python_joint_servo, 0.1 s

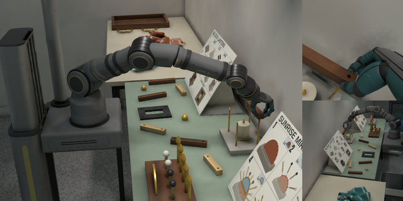R joints 33 56 29 59 5 36 -21, 674 -101 149, 3 27 -96, 100 0 3, 16, tips 13 23 104, 17 52 106, 3 53 105. Torso joints 557. Base. Camera 200 -1424 836, 6 91 -42, 100 -8 -3
arm.servo_j([0.576, 0.976, 0.500, 1.036, 0.089, 0.622, -0.372])
arm.gripper.move(0.016)
arm.move_thumb(0.013, 0.023, 0.104)
arm.move_index(0.017, 0.052, 0.106)
arm.move_middle(0.003, 0.053, 0.105)
torso.move(0.557)
base.move(0.000, 0.000, 0.000)

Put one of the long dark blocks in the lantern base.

arm.servo_j([0.587, 0.991, 0.511, 1.034, 0.099, 0.623, -0.383])
arm.gripper.move(0.002)
arm.move_thumb(0.015, 0.044, 0.097)
arm.move_index(0.017, 0.037, 0.100)
arm.move_middle(0.004, 0.046, 0.103)
